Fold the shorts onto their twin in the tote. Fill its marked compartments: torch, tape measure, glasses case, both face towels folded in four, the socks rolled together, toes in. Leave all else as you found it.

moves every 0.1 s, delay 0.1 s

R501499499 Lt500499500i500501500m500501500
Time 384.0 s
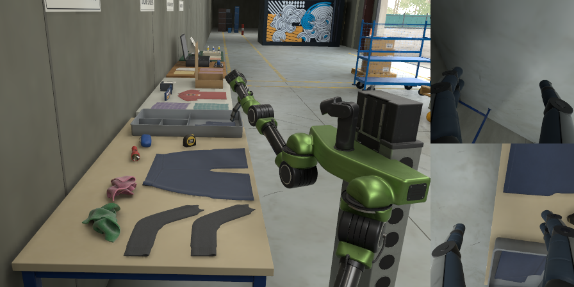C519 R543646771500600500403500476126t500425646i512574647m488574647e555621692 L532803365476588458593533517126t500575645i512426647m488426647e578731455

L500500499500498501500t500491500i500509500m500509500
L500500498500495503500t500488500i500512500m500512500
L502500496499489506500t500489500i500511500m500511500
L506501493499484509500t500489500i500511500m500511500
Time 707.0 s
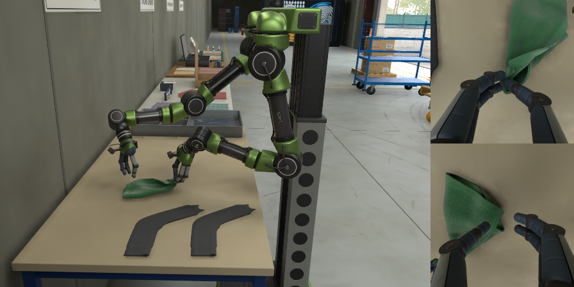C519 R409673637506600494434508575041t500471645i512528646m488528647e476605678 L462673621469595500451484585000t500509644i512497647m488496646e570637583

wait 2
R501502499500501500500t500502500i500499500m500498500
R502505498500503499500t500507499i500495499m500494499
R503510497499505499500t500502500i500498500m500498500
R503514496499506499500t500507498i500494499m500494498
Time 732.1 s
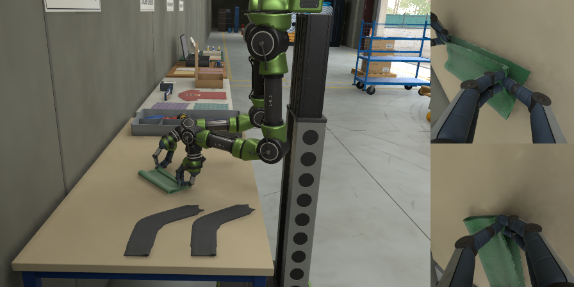C519 R435682679462590480576543548000t500493644i512500646m488504647e555624700 L466682635458583536563555446000t500508644i512497647m488496646e555624585

hold
R501499500t500521487i500484490m500481489 L501499499t500479488i500518489m500517490
R501498500t500506495i500500497m500497495 Lt500494495i500503495m500502496
R500498500t500487501i500515500m500515499 L501498499t500512501i500484499m500484500
R500498500t500479502i500521501m500521500 Lt500519502i500479500m500479501
R500498501500500499500t500477503i500526502m500521501 L501497500t500520502i500477501m500479501
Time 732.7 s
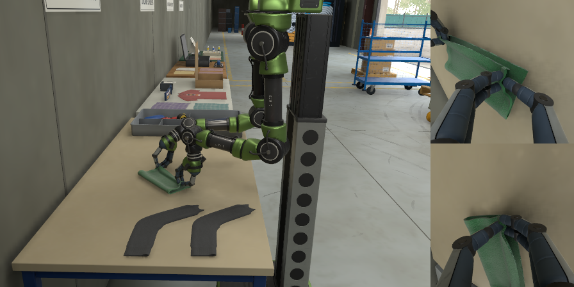C519 R435681679461590480576543548004t500488643i512508645m488511645e555624700 L466682634458583536563555446007t500513643i512489645m488488645e555624585

R501498502501500498500t500488501i500517501m500511501 L502497499500500501500t500511502i500488501m500488501
R501497503502500497500t500497500i500507500 L504497498t500505501i500496500m500496500
R501497504502500497500i500501500 L505497498t500503501
R501496504502500497500t500501500 L505497498t500503501i500501500
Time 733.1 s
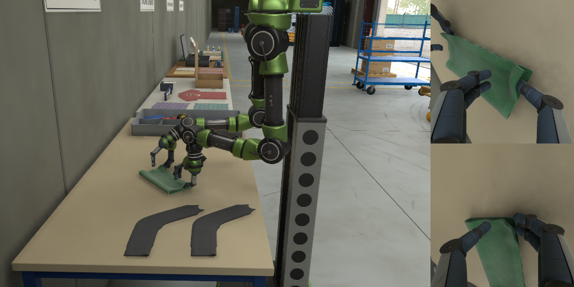C519 R435681680464591481577541549037t500472645i512527646m488526646e554624700 L466681634458583536563556446036t500526645i512473646m488473647e556623585

R501497504502500497500 L505496498501500501500
R501497503502500496500 L505496498t500503500
R501498503503501496500 L505496498t500502500
R502497504 L505496498t500501500
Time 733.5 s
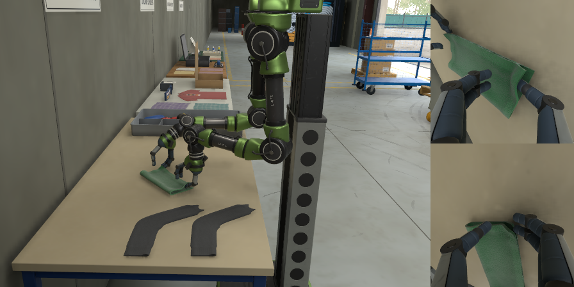C519 R435680681467593483579537549037t500473645i512526646m488526647e553624700 L468680633457583537562556446038t500529646i512474646m488473646e557623584

R502498504503500497500 L505496497t500498500
R502498504502500497500 L505497497
R502497504502500497500 L505496497
R502492503 L504491498
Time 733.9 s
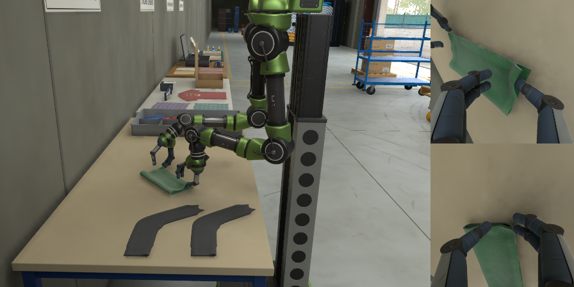C519 R435680683471595486580532550037t500473645i512526646m488526647e552624700 L469679632457582537562557446037t500528646i512474646m488473646e559623583

R501485502501500499500 L502485499
R501477501 L502477500
R501472500 L501473500
R501478500 L501478500
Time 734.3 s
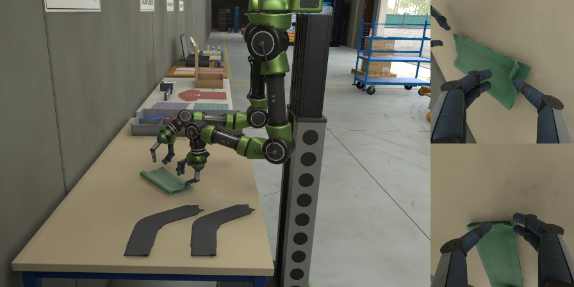C519 R435675683472595487581531550037t500473645i512526646m488526647e552624700 L469674632457582537562557446036t500527646i512474646m488473646e560623583

hold
hold
hold
R501499500
hold
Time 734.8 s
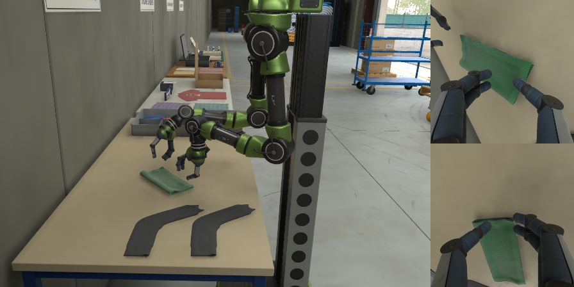C519 R435671683472595487581531550037t500473645i512526646m488526647e552624700 L469670632457582537562557446036t500527646i512474646m488473646e559623583

R501499499500499499500t500492500i500508500m500508500 L501499500500499501500
R501498498500498499500 L501499499500496501500
R501497497501495499500i500506500m500506500 L501499497500493501500
R501496496502493499500 L501499495501489501500
R501495495502490498500 L500499493501485501500
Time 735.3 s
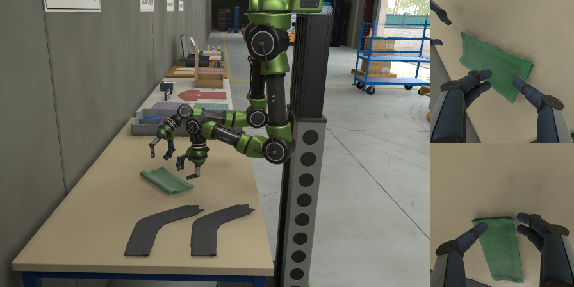C519 R436670683473595486579530553051t500465645i512533646m488533647e551624700 L469669631455582535564557449036t500527646i512474646m488473646e560623583

R501494493502488498500 L500499491501481501500
R501495492502486497500 L499499490500479501500
R502495491503485497500 L499499489500477501500
R502495490503485497500 L498498489500477501500
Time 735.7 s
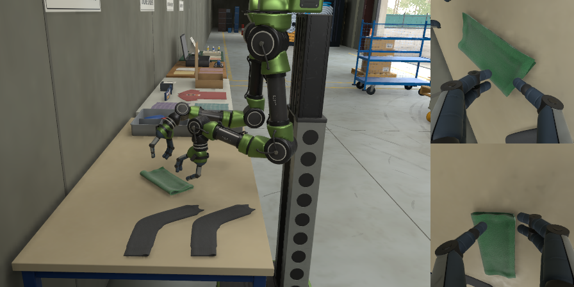C519 R436669680478596485572526564051t500465645i512533646m488534647e548624700 L469669628448581525573558464036t500527646i512474646m488473646e561622582

R502495490503485496500 L498498489500477501500
R502496490503485496500 L497498489500477502500
R502496489503485496500 L497498488500477502500
R503497489503485497500 L496497488500476502500
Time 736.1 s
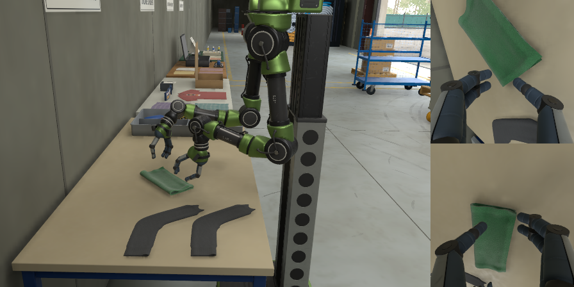C519 R436668677485598486561521576051t500465645i512533646m488534647e542624700 L467669624442581511579559484036t500527646i512474646m488473646e562622581

R503497489503485497500 L496497487501476501500
R503498489503485497500 L495497487501477501500
R502498488502485497500 L495498487500477501500
R503499488502484497500 L495497487501477501500
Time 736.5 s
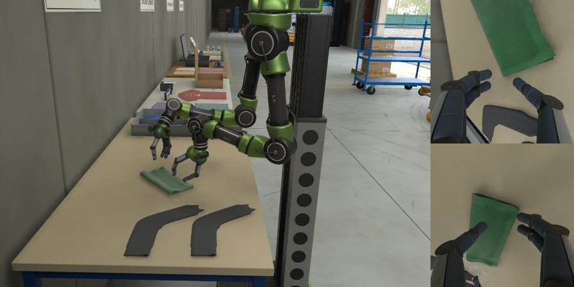C519 R437667674490599487548516586051t500465645i512533646m488534647e537624700 L465668620440580495579560506036t500527646i512474646m488473646e561623582

R503499487503483498500 L495497486502477500500
R504499487503482499500 L494497485503477500500
R504500486503482499500 L492497484504477499500
R504501485503481500500 L491496483504477499500
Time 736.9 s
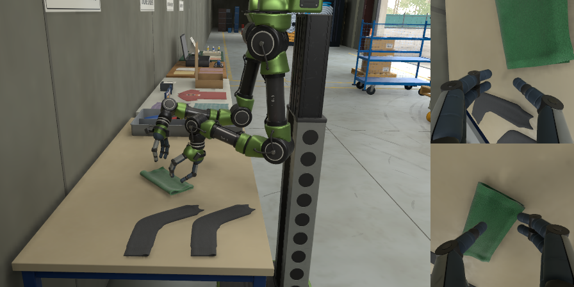C519 R437667669495599488531513594051t500465645i512533646m488534647e532623699 L463667615443580481575560528036t500527646i512474646m488473646e559623583

R505502484503481500500 L490496483505477499500
R505502484503481500500 L490496482505477499500
R506502483503481500500 L489496482505478499500
R506503483503481500500 L489495481505478498500
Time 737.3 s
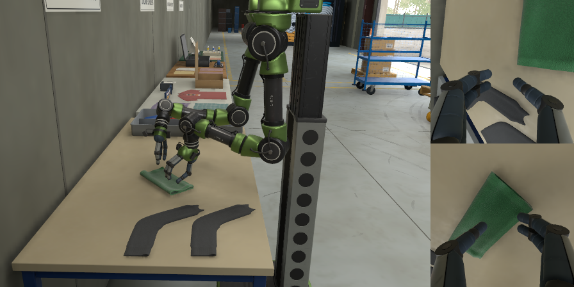C519 R438668664497600491510509599051t500465645i512533646m488534647e528622698 L459666609450582472566557550036t500527646i512474646m488473646e556624586

R507503483502481500500 L488495481505478498500
R507504483502481500500 L488495481505477499500
R507504483502481500500 L488495481505477499500
R507505484503480500500 L487494481505477499500
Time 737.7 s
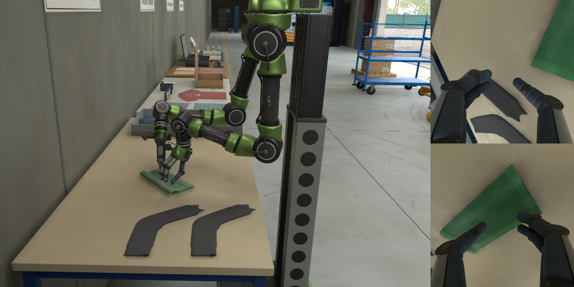C519 R440669659499600494488506599051t500465645i512533646m488534647e524621696 L455665603460585465552552568036t500527646i512474646m488473646e551624588

R507505485503480500500 L487494481505477499500
R506505486503481501500 L487493482505477499500
R506505486503481501500 L488493483505477499500
R506506488503482501500 L489493484505478499500
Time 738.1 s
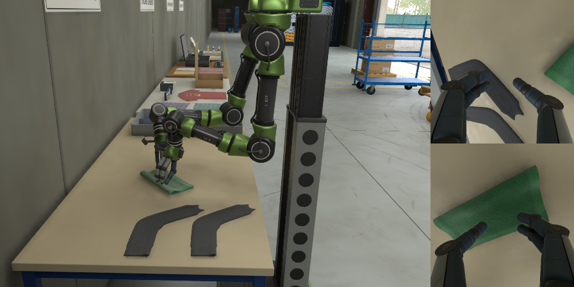C519 R442671654500600497467503594051t500465645i512533646m488534647e520620694 L450663597472588461533547582036t500527646i512474646m488473646e545624590

R505505489503482500500 L490493484506478498500
R505506491502485500500 L490492485507479498500
R505506492501488500500 L490490485510480498500
R505507492501491500500 L491489486512481498500
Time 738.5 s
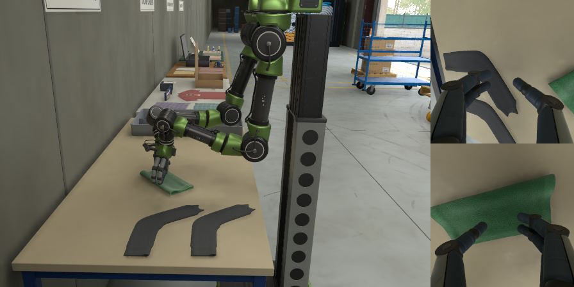C519 R443673650500600500449500586051t500465645i512533646m488534647e517619691 L447661592484591462512540591036t500527646i512474646m488473646e538624590

R505508492501493500500 L492488486513481497500
R505509493501494501500 L492488487513481497500
R505510494500495501500 L492486488513481497500
R504510495500494501500 L492486488514481498500
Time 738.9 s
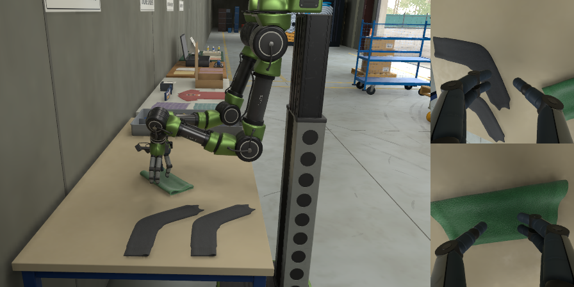C519 R444676647499600501442499581051t500465645i512533646m488534647e516618690 L444658588495596473493526596036t500527646i512474646m488473646e532623589

R503511497500494500500 L492486488514481498500
R502511498501495500500 L493487488513483498500
R502511499 L494488490511485500500
R501510500500498501500 L496490492508487501500
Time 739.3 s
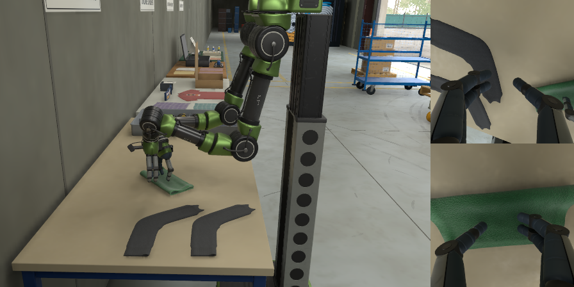C519 R445680646499600502437498578051t500465645i512533646m488534647e516618689 L441653585502599488474512596036t500527646i512474646m488473646e527622587

R501508500 L497492494506490502500
R501507501 L498494496504493502500
R501505501500500500500 L499496497503495501500
R501503501 L500497498502496501500
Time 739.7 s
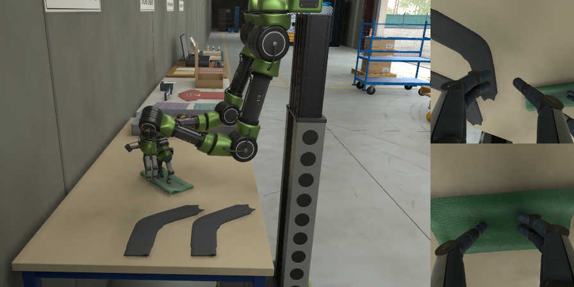C519 R445683646498600501436498577051t500465645i512533646m488534647e516618689 L440651583501600495463505593036t500527646i512474646m488473646e526622586

hold
hold
hold
R501501501t500504500i500496500m500496500
R501501501499500499500t500505500i500495500m500495500
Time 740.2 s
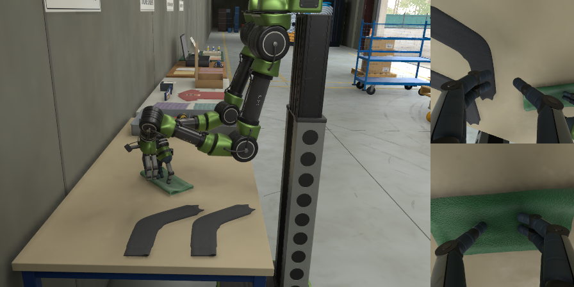C519 R445683646498600502436498577051t500465645i512533646m488533647e515618689 L439651582501600497460503592036t500527646i512474646m488473646e526622585

Rm500495500
Rt500504500i500495500m500495500
Rt500504500i500495500m500495500
Rt500505500i500495500m500495500
